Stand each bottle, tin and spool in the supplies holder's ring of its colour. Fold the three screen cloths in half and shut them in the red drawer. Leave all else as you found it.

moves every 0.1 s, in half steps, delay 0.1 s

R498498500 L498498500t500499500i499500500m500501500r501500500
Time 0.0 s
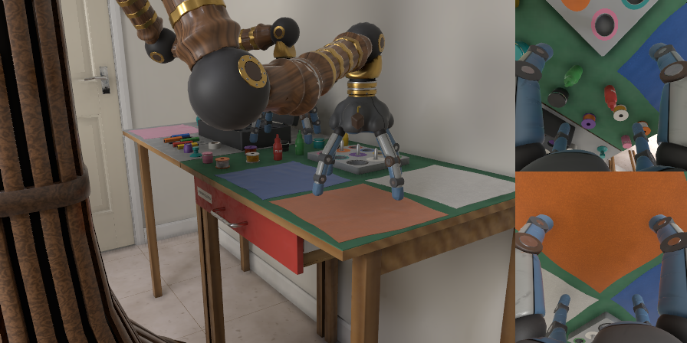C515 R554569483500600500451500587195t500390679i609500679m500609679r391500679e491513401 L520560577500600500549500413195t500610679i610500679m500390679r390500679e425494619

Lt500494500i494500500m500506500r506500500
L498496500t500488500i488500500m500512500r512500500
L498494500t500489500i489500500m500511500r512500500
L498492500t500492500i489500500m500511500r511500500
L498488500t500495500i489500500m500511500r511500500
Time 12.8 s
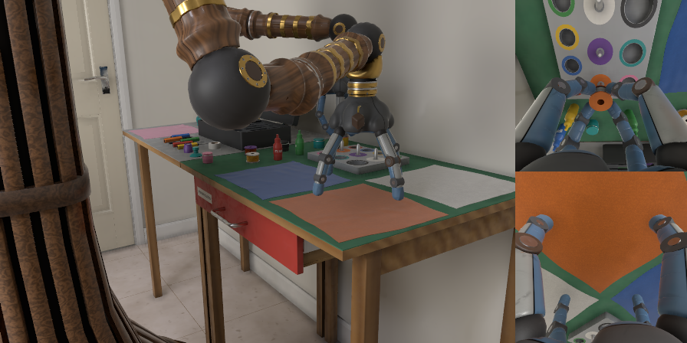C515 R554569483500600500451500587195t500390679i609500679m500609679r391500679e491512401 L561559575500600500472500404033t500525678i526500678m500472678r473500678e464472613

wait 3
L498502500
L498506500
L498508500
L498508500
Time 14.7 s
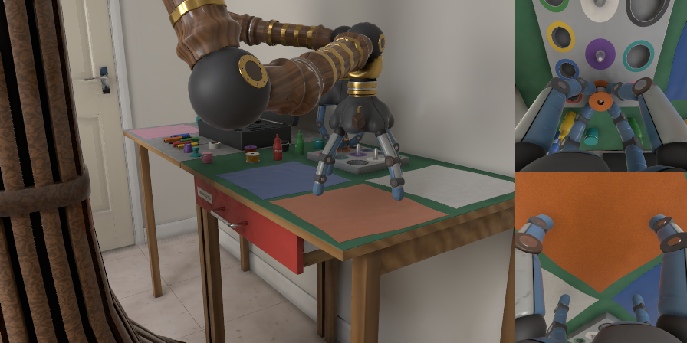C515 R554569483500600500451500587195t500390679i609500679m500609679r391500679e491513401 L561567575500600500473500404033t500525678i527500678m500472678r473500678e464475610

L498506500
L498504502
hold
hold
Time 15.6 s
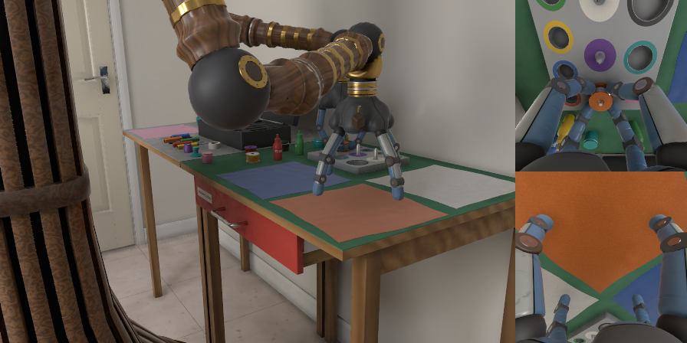C515 R554569483500600500451500587195t500390679i609500679m500609679r391500679e491513401 L561569575500600500473500404036t500527679i528500679m500471679r472500678e464476609

Li502500499m500498499r498500499
Lt500503500i503500500m500497500r497500500
L498498502t500510500i509500500m500490500r491500500
Lt500511500i510500501r491500501
Lr492500501
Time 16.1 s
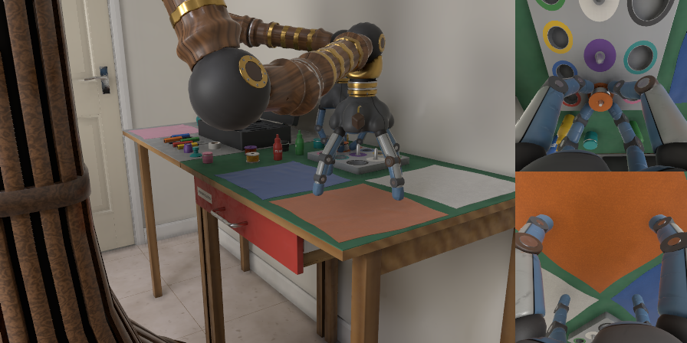C515 R554569483500600500451500587195t500390679i609500679m500609679r391500679e491513401 L561569575500600500473500404045t500531679i532500678m500467678r468500678e464476609

hold
hold
Li501500500
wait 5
L498490500
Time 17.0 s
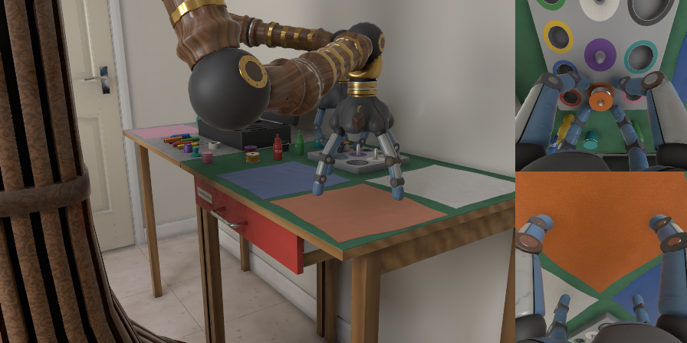C515 R554569483500600500451500587195t500390679i609500679m500609679r391500679e491513401 L561569575500600500473500404060t500539678i540500679m500460678r460500679e464476609

L498482500
L498470502
L496456501
L494442501e503476517
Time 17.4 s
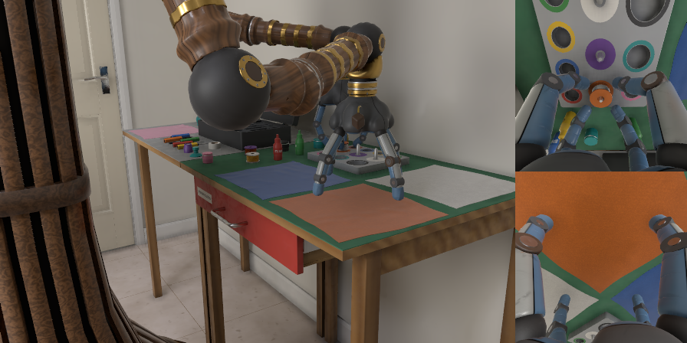C515 R554569483500600500451500587195t500390679i609500679m500609679r391500679e491513401 L561565575500600500473500404060t500539678i540500679m500460678r460500679e464475610

L487436504e500474522
L463446511e477486532
L438460514500502502500e455500540
L421478519500504502500e441510541
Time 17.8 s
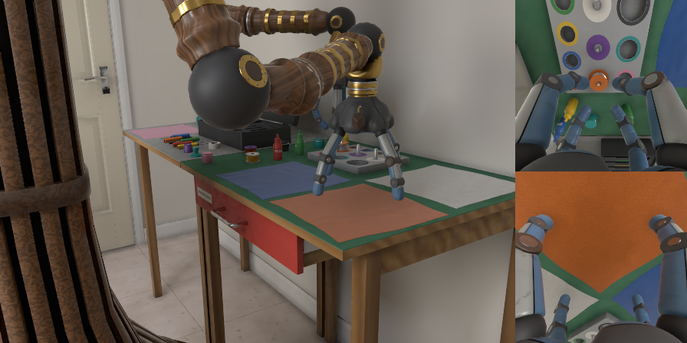C515 R554570483500600500451500587195t500390679i609500679m500609679r391500679e491512401 L558553576500600500473500404060t500539678i540500679m500460678r460500679e461471617

L414494521500508502500e433514540
L414500523500508502500e429512537
L414500523500508502500e428510534
L414500522500508502500e429510531
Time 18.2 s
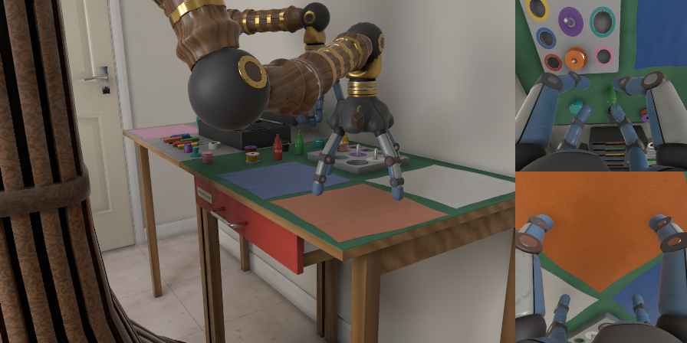C515 R554569483500600500451500587195t500390679i609500679m500609679r391500679e491513401 L540550581501600501468501405060t500539678i540500679m500460678r460500679e446473627

L412502521500508502500e427508528
L412502521500508502500e425504526
L414500522500508502500e426502524
L414500520498508502500e426500522
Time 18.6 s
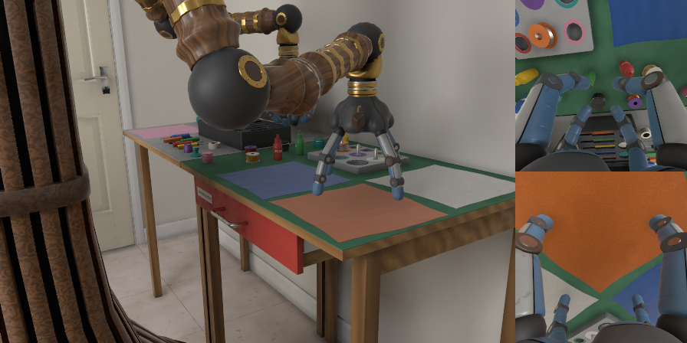C515 R554569483500600500451500587195t500390679i609500679m500609679r391500679e491513401 L522550587501600501462501407060t500539678i540500679m500460678r460500679e428475634

L414502522499508504500
L414504522500506502500
L418510520500504502500
L436534516e442502503
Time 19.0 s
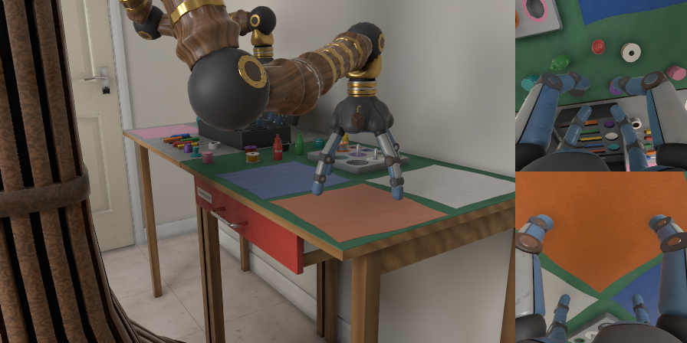C515 R554569483500600500451500587195t500390679i609500679m500609679r391500679e491513401 L503551592501600500457501410060t500539678i540500679m500460678r460500679e409475639

L457558510e462510494
L479568504e482520488
L492568500e497524485
L498558498e503522484
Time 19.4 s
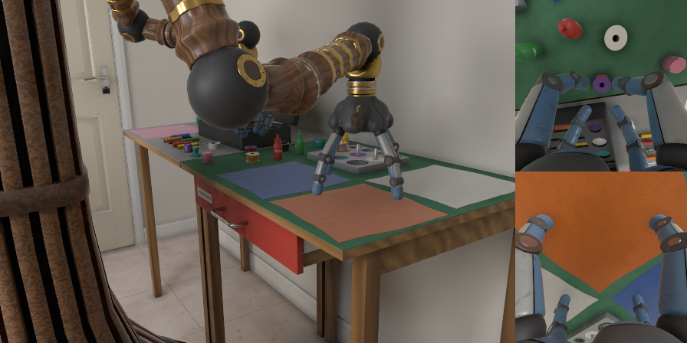C515 R554569483500600500451500587195t500390679i609500679m500609679r391500679e491513401 L493560595500600500457500410060t500539678i540500679m500460678r460500679e399477638

L498546498e502516488
L498530500
L498518498
L498508498
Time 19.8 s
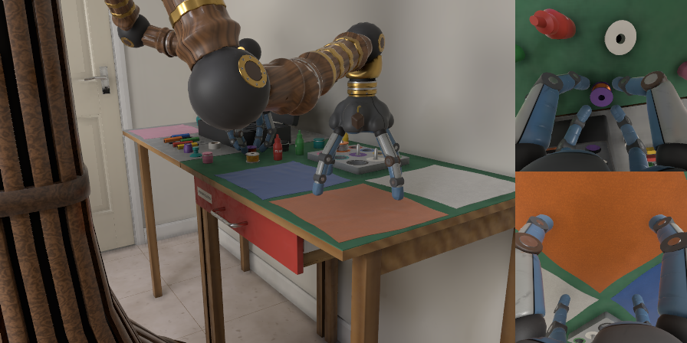C515 R554569483500600500451500587195t500390679i609500679m500609679r391500679e491513401 L493573595499600500457500410060t500539678i540500679m500460678r460500679e400481636

hold
hold
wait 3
L500498498
hold
